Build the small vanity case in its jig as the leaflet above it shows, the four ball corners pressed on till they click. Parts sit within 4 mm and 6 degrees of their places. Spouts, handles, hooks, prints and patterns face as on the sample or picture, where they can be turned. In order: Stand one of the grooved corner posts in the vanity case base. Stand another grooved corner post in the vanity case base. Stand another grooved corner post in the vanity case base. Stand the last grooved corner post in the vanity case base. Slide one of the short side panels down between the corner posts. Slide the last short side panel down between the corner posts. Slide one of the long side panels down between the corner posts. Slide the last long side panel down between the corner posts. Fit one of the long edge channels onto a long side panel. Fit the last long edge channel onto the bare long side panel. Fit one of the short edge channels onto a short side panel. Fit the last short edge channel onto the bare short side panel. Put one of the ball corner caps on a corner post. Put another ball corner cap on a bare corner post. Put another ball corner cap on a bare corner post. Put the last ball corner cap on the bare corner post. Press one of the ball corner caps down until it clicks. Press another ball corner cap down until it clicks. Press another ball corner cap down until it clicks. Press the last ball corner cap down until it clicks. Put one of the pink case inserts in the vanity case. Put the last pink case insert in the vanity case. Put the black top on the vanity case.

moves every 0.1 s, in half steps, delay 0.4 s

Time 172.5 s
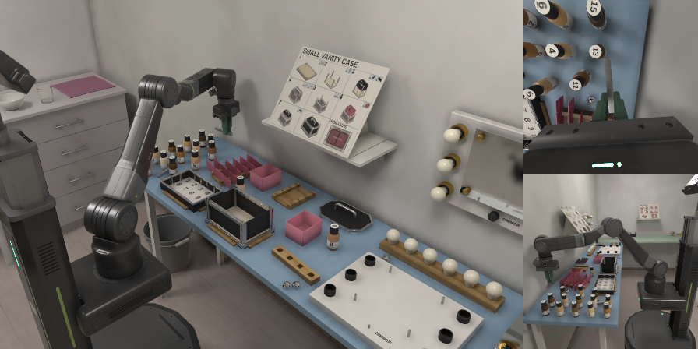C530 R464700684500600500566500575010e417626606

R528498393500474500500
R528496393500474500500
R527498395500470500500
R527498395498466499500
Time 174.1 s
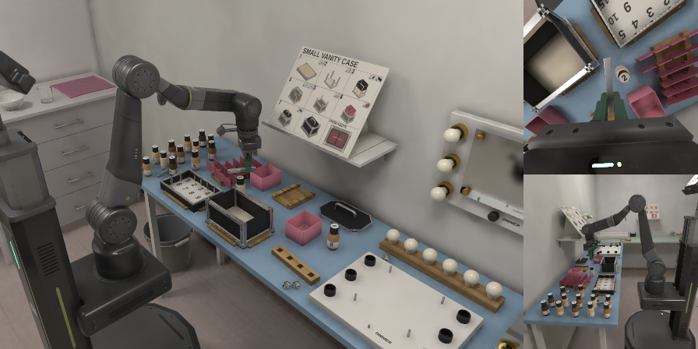C530 R489694593499600501476499597010e415597554

R528504400498456499500
R526504403498458499500
R525510408498474499500
R522516416
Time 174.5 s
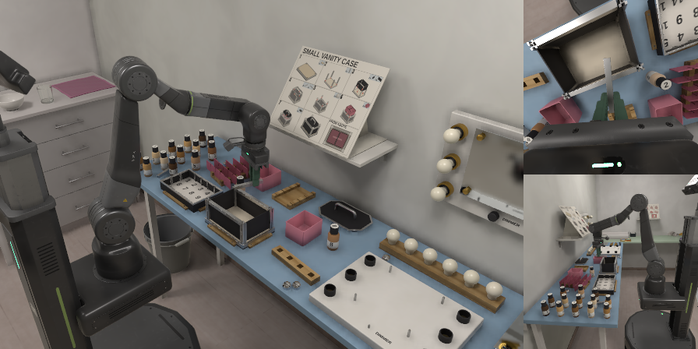C530 R495694573499600500456499590010e416596547

R516520438
R511522464
R503514485
hold
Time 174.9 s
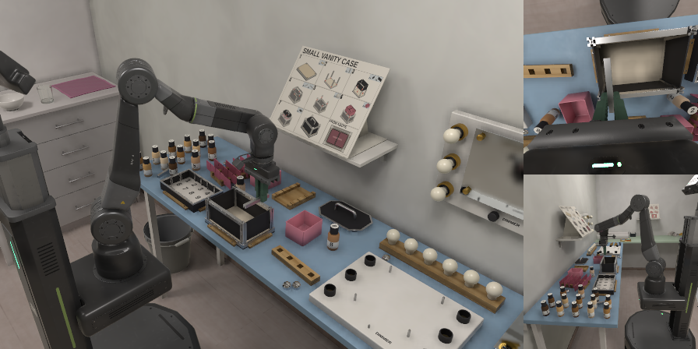C530 R501696550500600500433500574010e418596542

hold
hold
hold
hold
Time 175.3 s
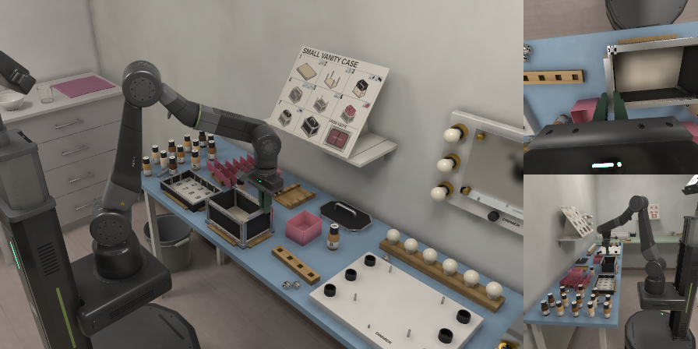C530 R503700543500600499433500574010e422597540

R499498502
R498498503
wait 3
R492502504506498495500
R486504510510498490500
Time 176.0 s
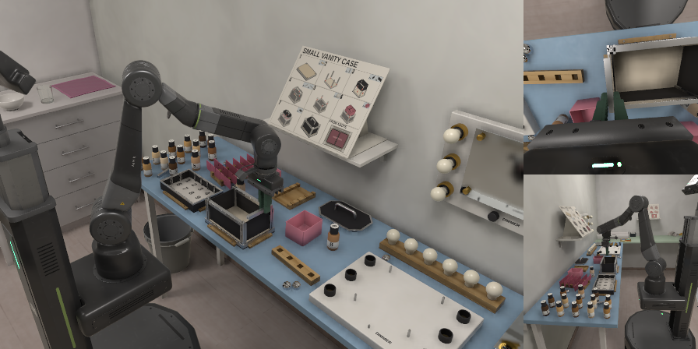C530 R503699543500600499433500574010e422597540

R488506506507498493500
R493510503
R497510498
R495506497
R497504498499500502500
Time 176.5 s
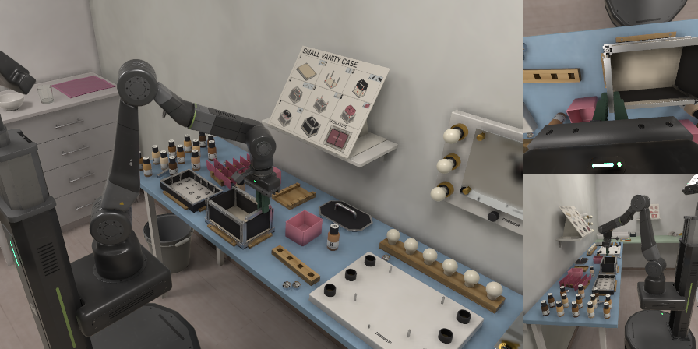C530 R502700545504600504432500573010e419596539

R497506500495500504500
R499508502494500505500
R499510502494500505500
hold
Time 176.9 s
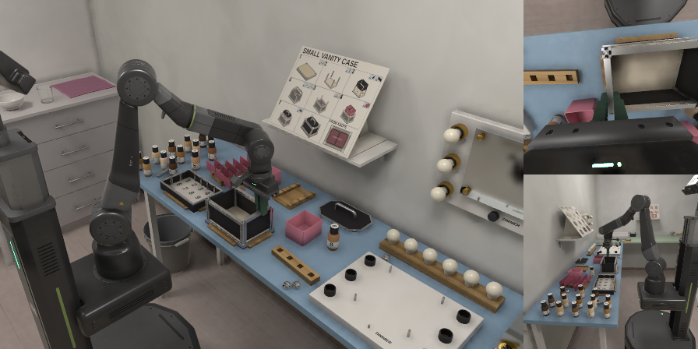C530 R501702544504600504432500573010e419596539

R499500502499500502500
hold
hold
R498502499500500500513
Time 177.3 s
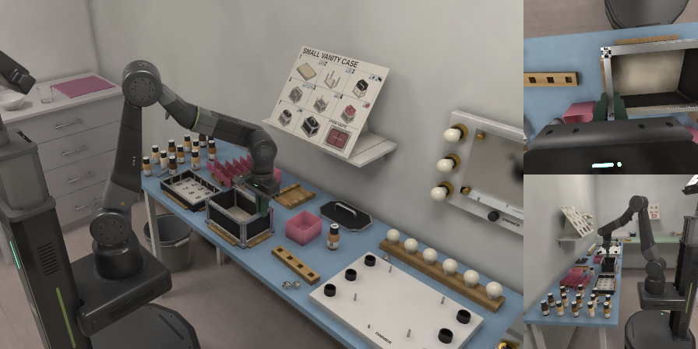C530 R501704544500600500432500573010e422597540

R498506499
hold
hold
hold
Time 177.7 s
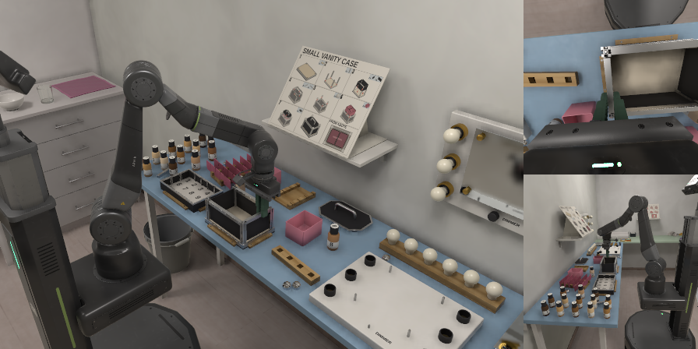C530 R501704545500600500432500573010e423597541

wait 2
R497480500
R495460504
R475454522
R453458543
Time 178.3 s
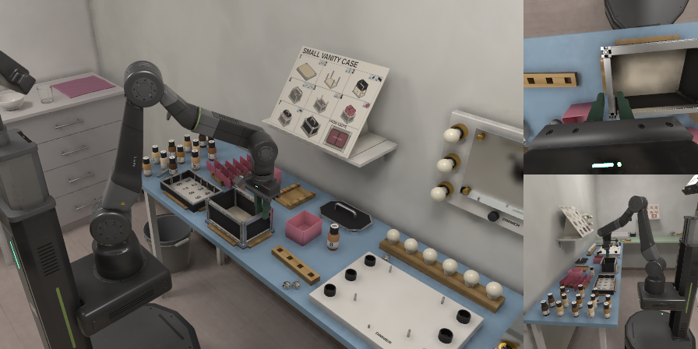C530 R501705544499600500432500573023e423597541

R436470560501498498500
R425482569503496500500
R420490576506494502500
R419494578509492501500
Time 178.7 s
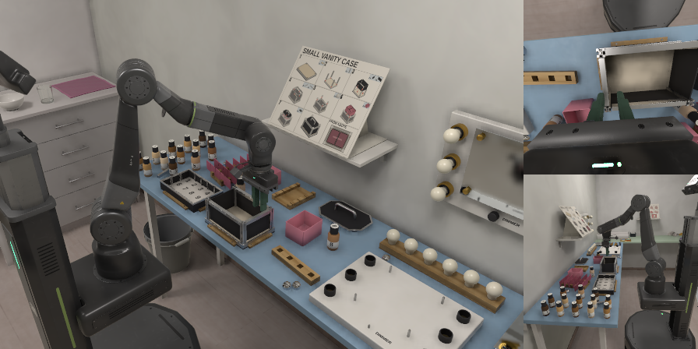C530 R498698548500600500432500573023e418596540

R420496576509490501500
R419498578507492500500
R419500578506494502500
R420500576506494502500
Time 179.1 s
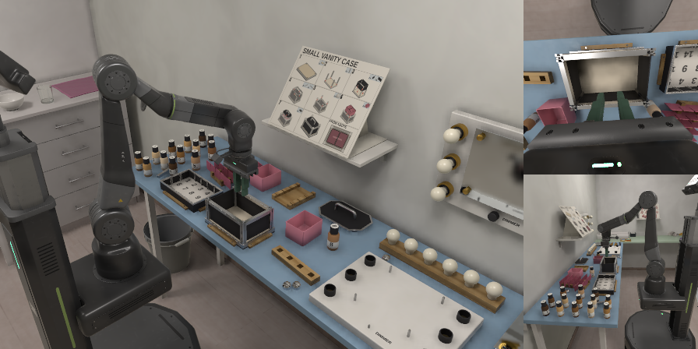C530 R482694563500600503429498571023e405593540

R420500576506494502500
R420498576506494502500
R420500576506494502500
R422500577506494502500
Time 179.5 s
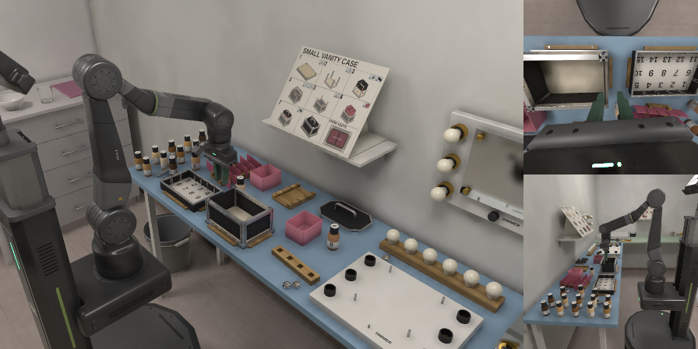C530 R465694579499600507426495567023e395591537

R421500579506494502500
R421500579506494502500
R419500578506494502500
R421500579508494503500
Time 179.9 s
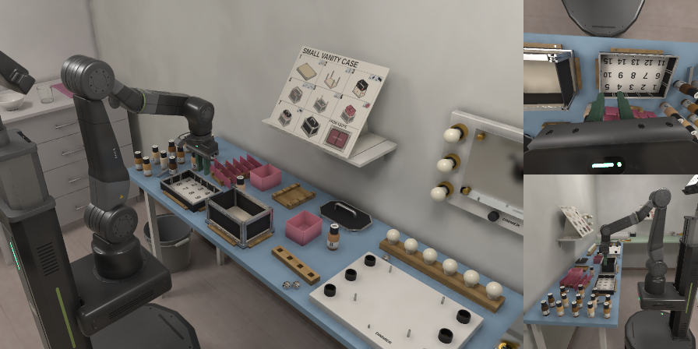C530 R451694593499599510423493564023e390591534

R421500579508494503500
R421502579508492503500
R421506579508492503500
R422510577508492503500
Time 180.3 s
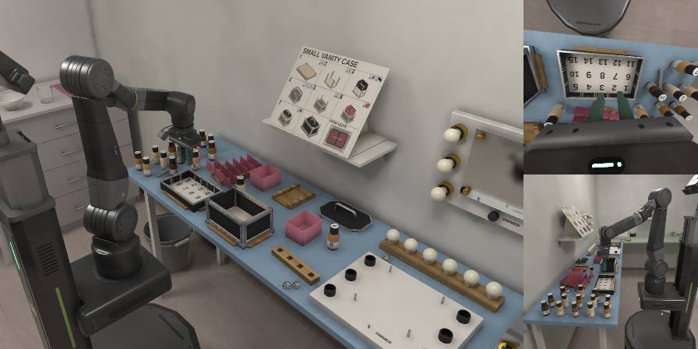C530 R432694612497599514420490559023e389591535

R426516571
R437524563
R456528545
R476528524
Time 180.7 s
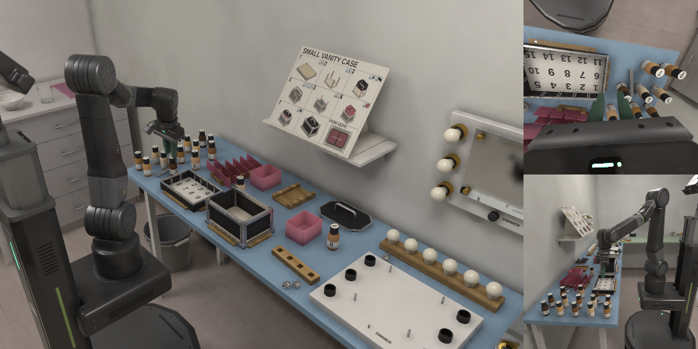C530 R415695628495598518417486555023e390591541

R490516510
hold
hold
hold
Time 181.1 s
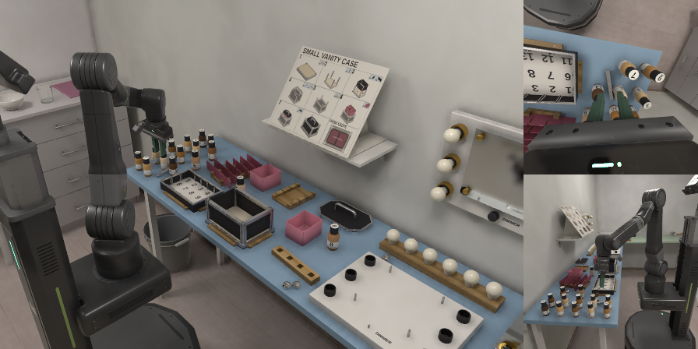C530 R403700640495598519417485553023e389593551

hold
hold
R502500497
hold
R502500497
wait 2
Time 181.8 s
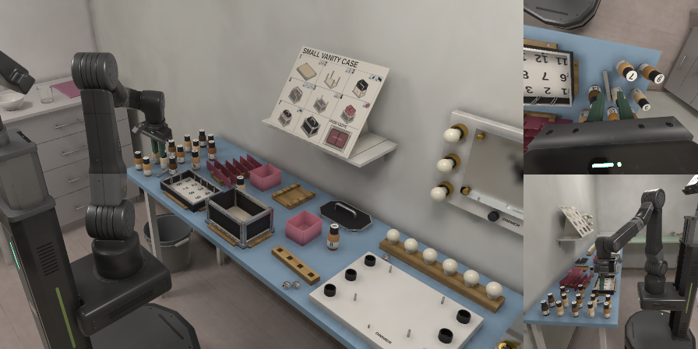C530 R402701640494598520417484553023e388593553

R498516499500498500500
R498536499502496501500
R497556500502494501500
R498564499
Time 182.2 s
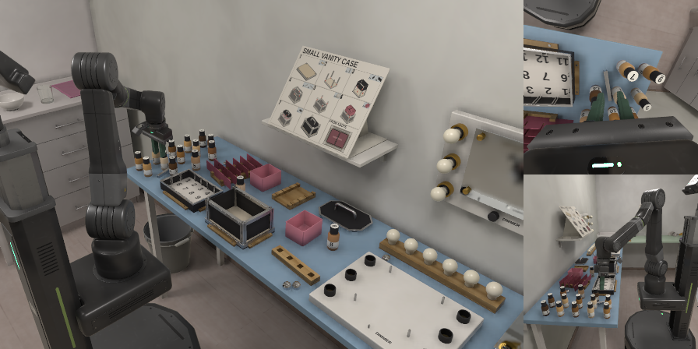C530 R403702640494598520417484553023e388593553

R497566498500498500500
R498560499
R501548498
R501534498
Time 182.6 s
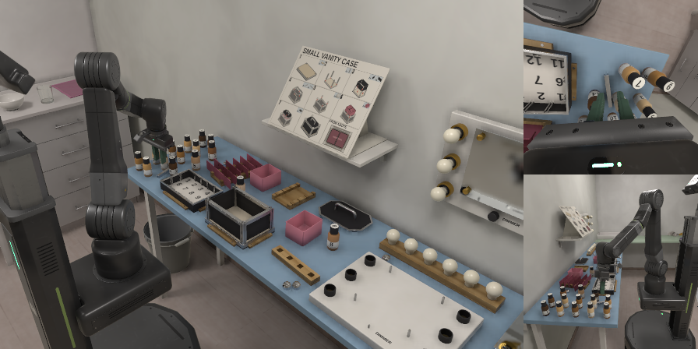C530 R402710640493598520415484551023e389594557

R501518498
hold
hold
R500498497501500498477
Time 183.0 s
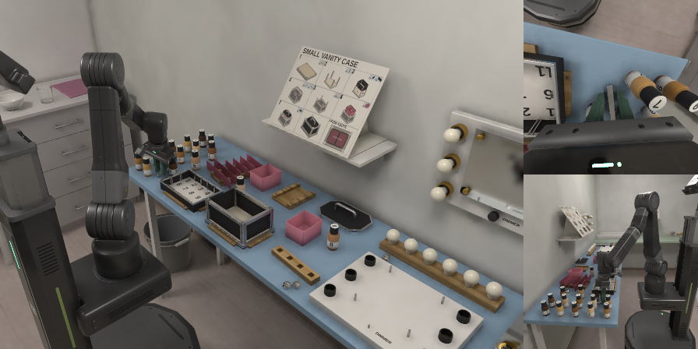C530 R402722640493598520415484550023e389597567

hold
hold
hold
hold
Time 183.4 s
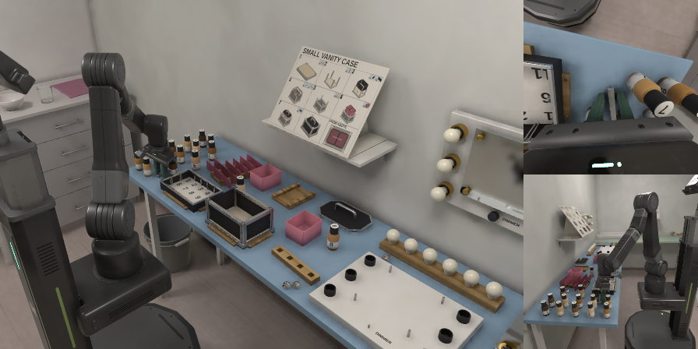C530 R402724640493598520415484550023e389598569

hold
hold
hold
R505482496
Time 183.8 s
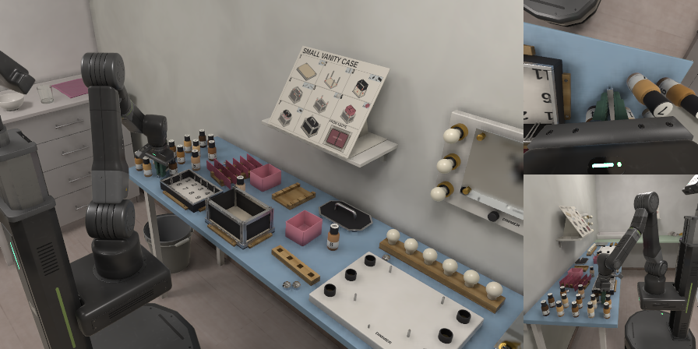C530 R402724640494598520415484550010e389598568

R508462496
R508436496
R502418497
R503406495
R509406487
R526418469500502500500
R540436453498504499500
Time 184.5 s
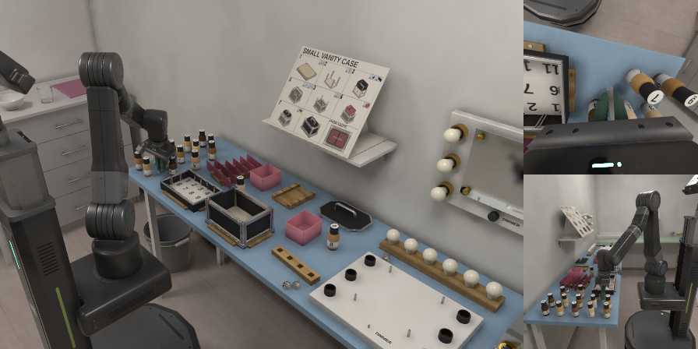C530 R403716640494598520415484550010e389596562

R553462437497508498500
R560482427496510495500
R565494424496510495500
R565498424496510495500
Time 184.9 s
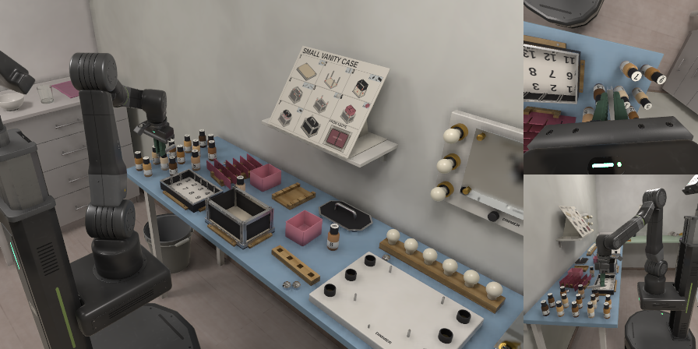C530 R406697637494598521415484551010e389592548

R564502425496510495500
R563502424496508495500
R564500423496508495500
R565500424496508495500
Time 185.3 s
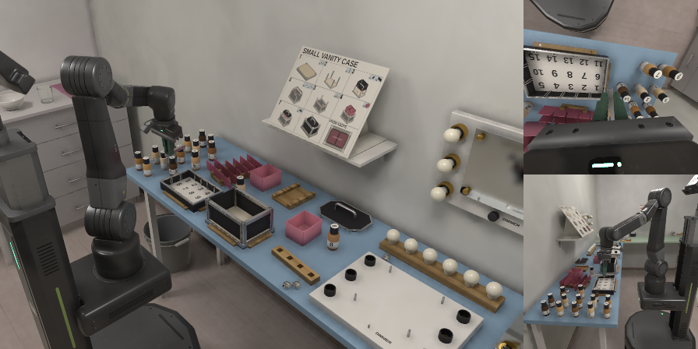C530 R418692622497598519418487556010e389591535

R564500425496508495500
R564500425496510495500
R565502424496510495500
R565502424496508495500
